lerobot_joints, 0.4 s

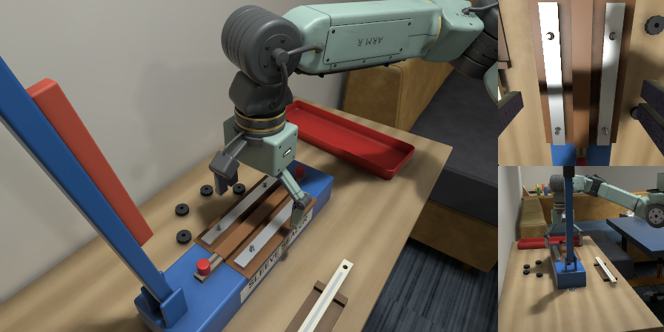R joints 35 109 -79 107 -69 94 -26, 651 172 93, 0 0 -100, 98 18 0, 120. Torso joints 540. Base. Camera 394 417 461, 58 -51 -63, -67 -74 -2
{"j1.pos": 34.8, "j2.pos": 108.8, "j3.pos": -79.5, "j4.pos": 106.8, "j5.pos": -68.9, "j6.pos": 94.1, "j7.pos": -25.6, "grip.pos": 100, "t1.pos": 539.6, "forward.pos": 0.0, "left.pos": 0.0, "turn_left.pos": 0.0}

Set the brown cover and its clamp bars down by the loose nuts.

{"j1.pos": 34.8, "j2.pos": 108.5, "j3.pos": -80.0, "j4.pos": 107.2, "j5.pos": -69.4, "j6.pos": 93.5, "j7.pos": -25.4, "grip.pos": 100, "t1.pos": 539.6, "forward.pos": 0.0, "left.pos": 0.0, "turn_left.pos": 0.0}
